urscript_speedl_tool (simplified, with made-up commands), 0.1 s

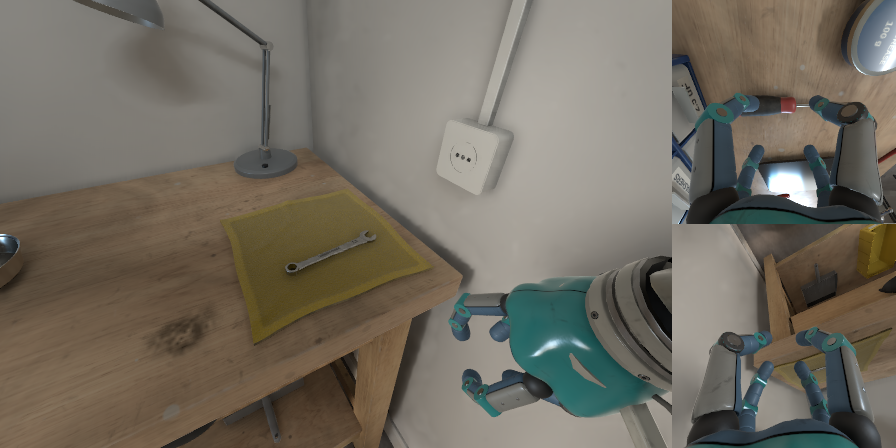R 141 248 138, -16 91 39, -70 -38 61, 39, tips 0 -26 123, 26 0 123, 0 26 123, -26 0 123. L -765 234 152, -11 99 -6, 97 9 -22, 74, tips 0 44 123, 43 0 124, 0 -44 123, -44 0 124. Base. Camera 318, 0 59 81, 100 0 0

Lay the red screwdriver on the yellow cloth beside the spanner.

right: speedl(in_tool([0.000, 0.000, 0.000, 0.00, 0.00, 0.00]), a=5)
right: rq_move(175)
right: set_thumb([0.000, 0.000, 0.000])
right: set_index([0.000, 0.000, 0.000])
right: set_middle([0.000, 0.000, 0.000])
right: set_ring([0.000, 0.000, 0.000])
left: speedl(in_tool([0.016, -0.075, 0.023, 0.00, 0.00, 0.00]), a=5)
left: rq_move(104)
left: set_thumb([0.000, 0.000, 0.000])
left: set_index([0.000, 0.000, 0.000])
left: set_middle([0.000, 0.000, 0.000])
left: set_ring([0.000, 0.000, 0.000])
set_base([0.000, 0.000, 0.00])
